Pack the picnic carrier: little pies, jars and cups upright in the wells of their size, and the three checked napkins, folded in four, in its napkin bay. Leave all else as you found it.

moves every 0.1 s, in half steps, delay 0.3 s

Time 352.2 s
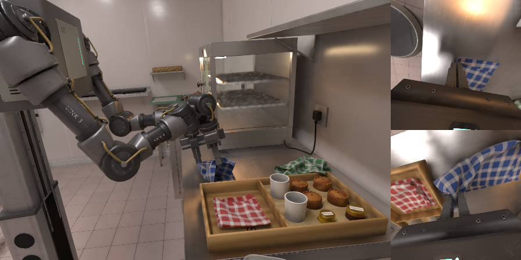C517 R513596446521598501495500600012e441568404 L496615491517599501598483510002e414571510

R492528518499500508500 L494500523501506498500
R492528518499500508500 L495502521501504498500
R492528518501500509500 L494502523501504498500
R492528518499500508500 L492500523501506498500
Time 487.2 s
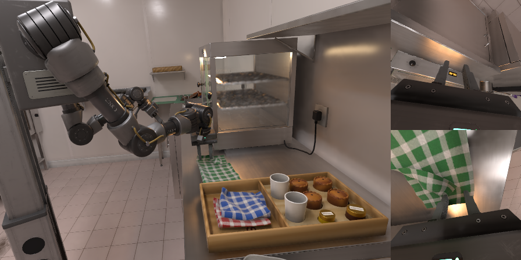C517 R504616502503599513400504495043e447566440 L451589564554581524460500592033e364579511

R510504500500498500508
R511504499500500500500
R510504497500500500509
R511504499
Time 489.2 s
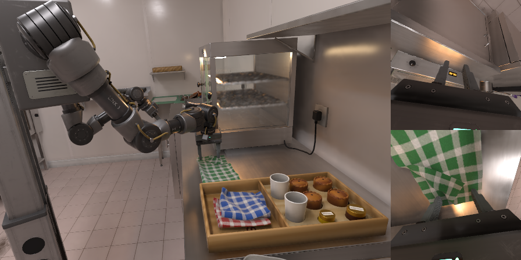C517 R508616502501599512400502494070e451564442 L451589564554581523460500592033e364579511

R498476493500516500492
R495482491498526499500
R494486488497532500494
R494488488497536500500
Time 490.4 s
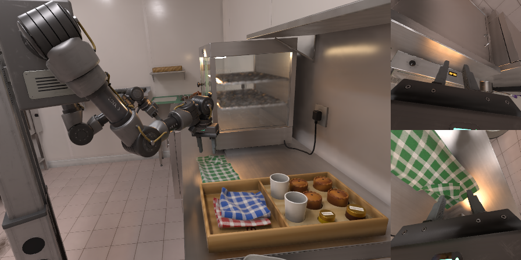C517 R507606496506600508408502540051e451566437 L451589564554581523460500592033e364579511

R498498493499522502500
Re496502502
R501500498500502500496
R500500497499508502500
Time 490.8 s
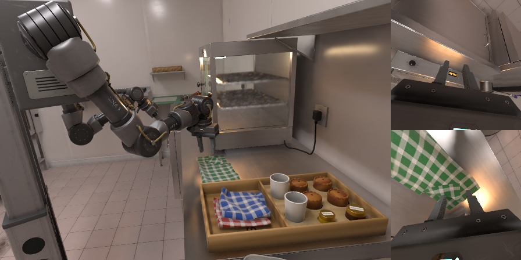C517 R506606496506600507412502547047e451566436 L451589564554581523460500592033e364579511

R499500494497522500500
R501500493497524500500
R501500496e496500502
Re491500508
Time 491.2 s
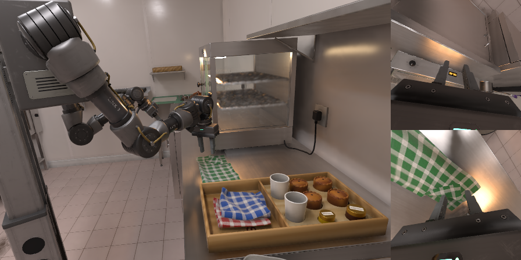C517 R506606495506600506416502555043e451567436 L451589564554581523460500592033e364579511

R498502499502506501496
R499502494499520502500
R501502493499532502497
R502502491498536503500
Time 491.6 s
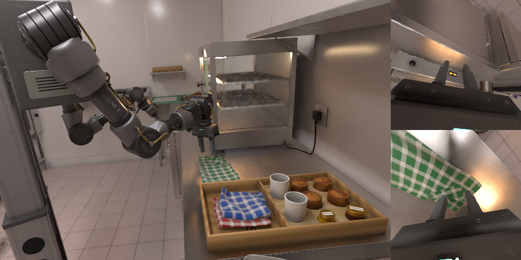C517 R506606494507600504422503562043e451567436 L452589564554581524460500592033e364579511

R500502490498534503500
R499502492499526502500
R499502494499516502500
R500500497500508500500
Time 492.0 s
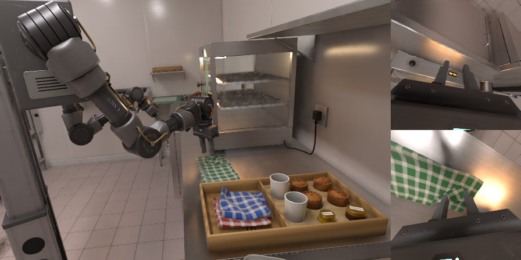C517 R506607493506600502437502577036e451566436 L451589564554581524460500592033e364579511

R500498500500502500497
R500500500500500500497
R500500500500500500497
hold
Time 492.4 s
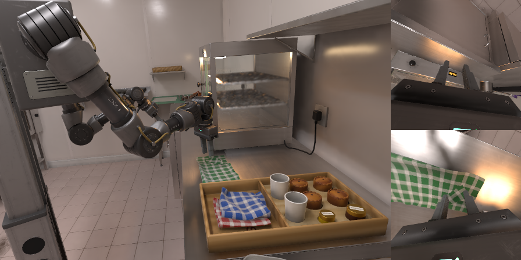C517 R506607492505600501445502584036e452566435 L451589564554581523460500592033e364579511

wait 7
R499500502500506500500
R499502502500516500500
R499502502502526501500
R499502502502532501500
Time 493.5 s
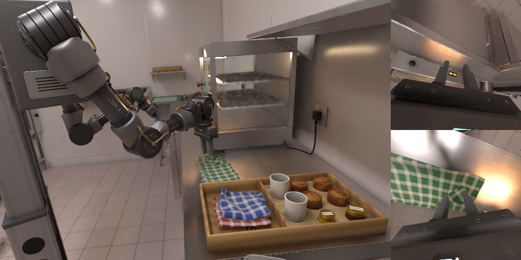C517 R506607492505600501445502584033e452567435 L451589564554581523460500592033e364579511

R498504503502536501500
R499504502502538501500
R499504502502536501500
R499502502502536501500
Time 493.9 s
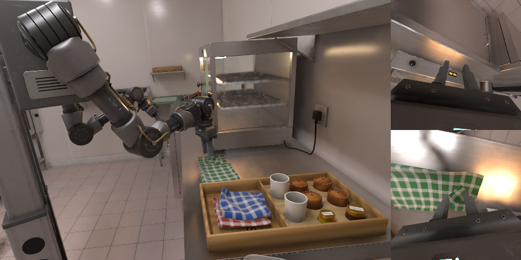C517 R506607492505600501460501592033e452566435 L451589564554581523460500592033e364579511

R498502503502536501500
R498502503502538501500
R498504503502538501500
R499504502501536498500
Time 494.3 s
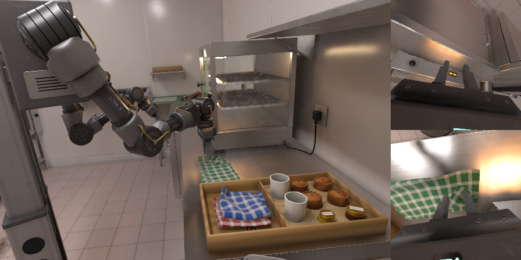C517 R506608493504600500485500599033e453566435 L451589564554581523460500592033e364579511

R498504503501536498500
R499502502502536501500
R499502502502536501500
R498502503502536501500
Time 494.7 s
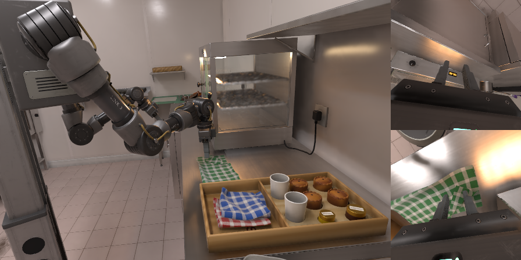C517 R505609493504600500512499599033e453566436 L451589564554581523460500592033e364579511

R498504503502536501500
R498504503502536501497
R496504502502536501500
R498504503503538500500
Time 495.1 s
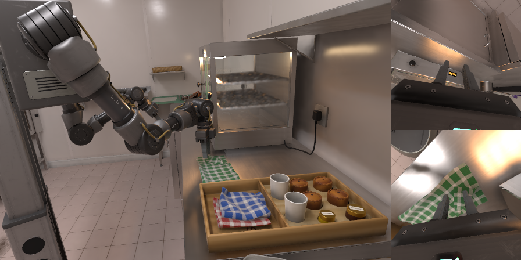C517 R505609494503600501538498593033e454565436 L451589564554581523460500592033e364579511

R499504502503536500500
R499502502502536501500
R499502502502536501500
R498504503502536501500
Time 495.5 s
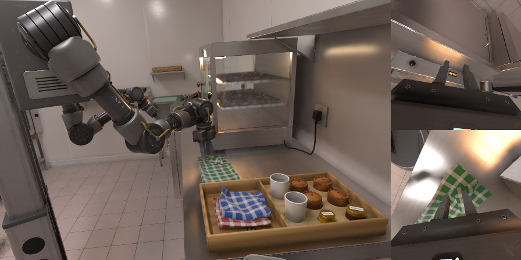C517 R505610494503600501561497579030e454565437 L451589564554581523460500592033e364579511

R498508503502528501500
R499512502500516500500
R500514500500506500500
R498518499500502500500
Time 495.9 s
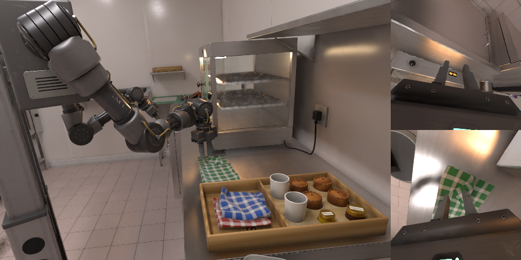C517 R504611495502600502579497561030e454564438 L451589564554581523460500592033e364579511

R500518500
R500518500
R500514500
R498510499
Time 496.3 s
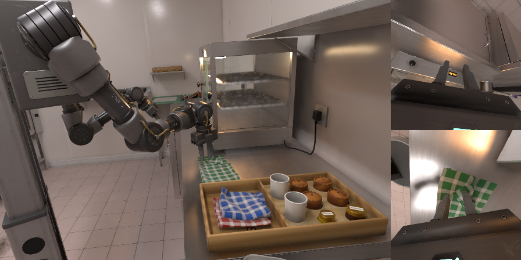C517 R504613495502600502584497555030e453564439 L451589564554581523460500592033e364579511

hold
hold
R500508500
hold
